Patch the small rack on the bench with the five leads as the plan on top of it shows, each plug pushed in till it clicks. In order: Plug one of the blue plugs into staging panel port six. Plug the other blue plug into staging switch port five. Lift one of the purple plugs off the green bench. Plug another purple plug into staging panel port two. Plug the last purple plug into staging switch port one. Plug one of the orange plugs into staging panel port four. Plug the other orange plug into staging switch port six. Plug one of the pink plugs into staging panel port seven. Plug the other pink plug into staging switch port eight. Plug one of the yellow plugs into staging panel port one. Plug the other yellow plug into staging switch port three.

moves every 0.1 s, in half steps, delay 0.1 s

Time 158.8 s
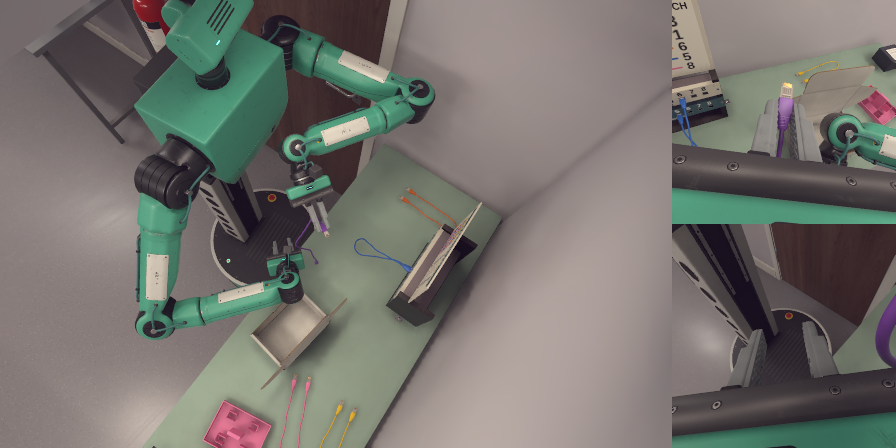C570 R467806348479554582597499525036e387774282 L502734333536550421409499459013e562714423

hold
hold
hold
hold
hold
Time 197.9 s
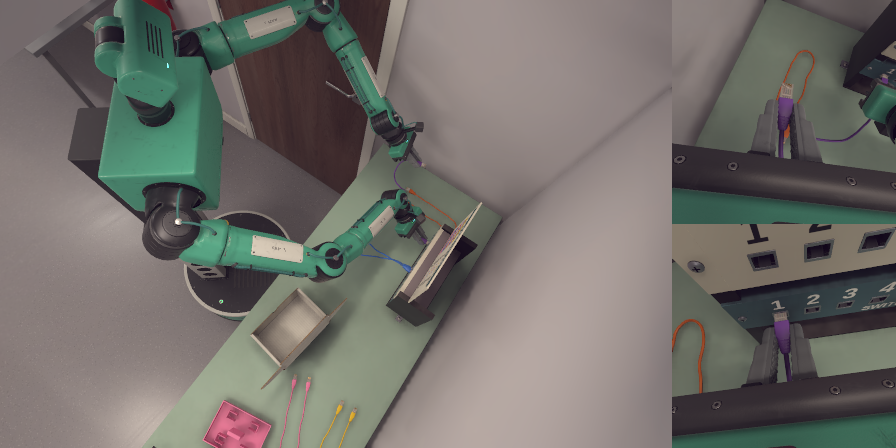C570 R594827357560568457443498418012e502755316 L585789415565570472460500408013e496701490

R522498485
R523498483
R518498484
R518498486
R509498491
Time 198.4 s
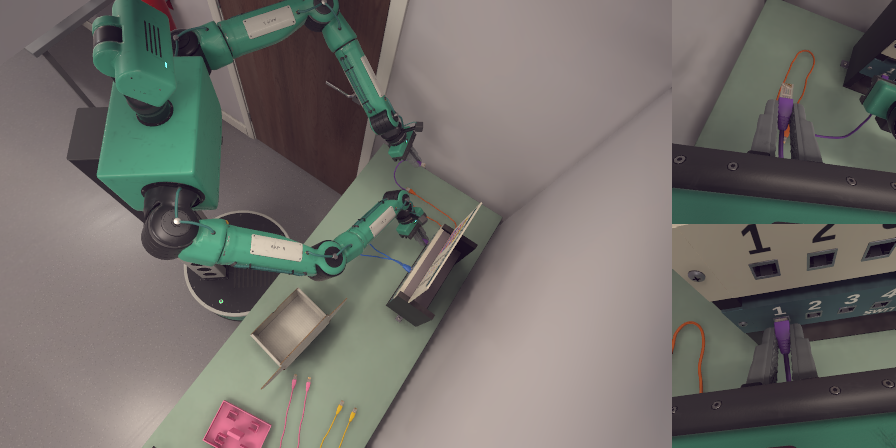C570 R595827356559568457443498418012e502755317 L585789416565570472460500408013e496701489

R503498496
R500500498
R498500498
hold
hold
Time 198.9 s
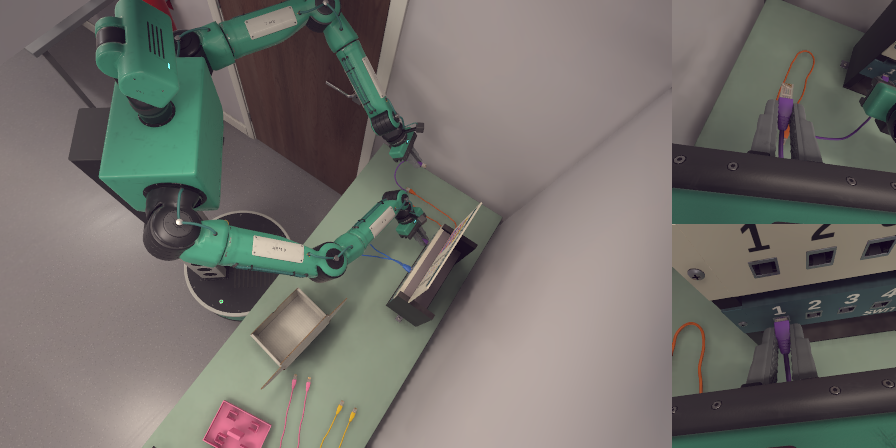C570 R594827356560567457443498418012e502755316 L585790415565571472460500408013e496701489

hold
hold
R498500498500500498510
hold
hold
hold
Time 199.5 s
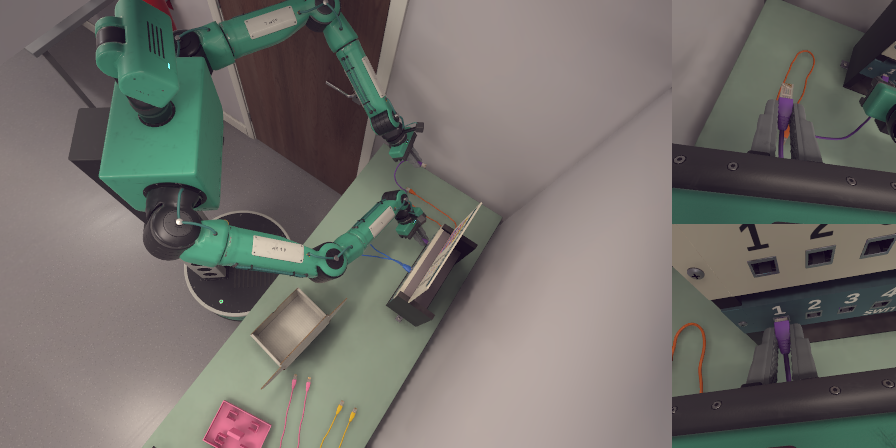C570 R595827356561567457443498418012e502755316 L585790415565571472460500408013e496701490

hold
hold
hold
hold
R489486505e506492503
R478472513
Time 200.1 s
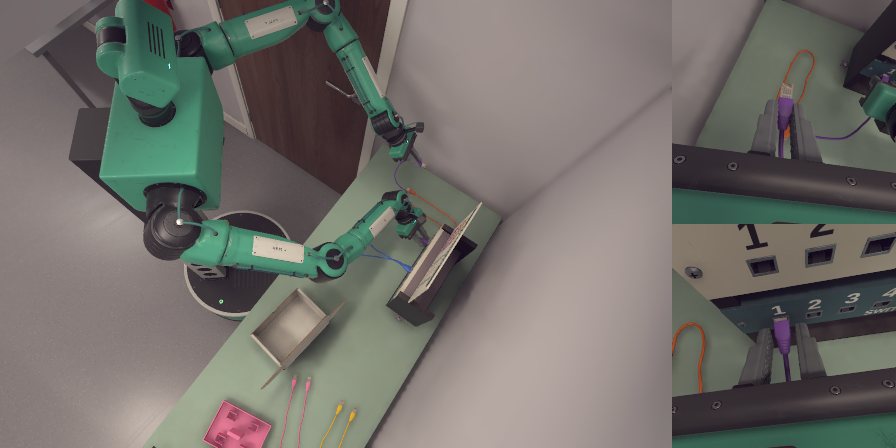C570 R594827356561567457443498418022e502754315 L585790415565571472460500408013e496701490

R467456520
R456440528
R451422530
R454406528
R453398516500498502500 L496500487500500498500
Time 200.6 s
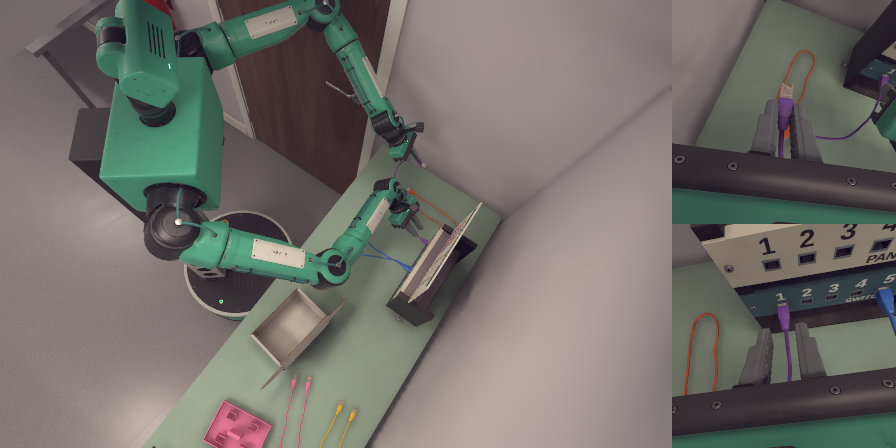C570 R584811363561567457444499417022e504749308 L585790415565571472460500408013e496701490

R452396497500496502500 L493502465499502496500
R442416470500494502500e503466434 L488506442497506494500
R425446443502490502500 L488506426497508494500
R417474428502488502500 L487508419497510492500
R418488424502486502500 L485508419495512489500
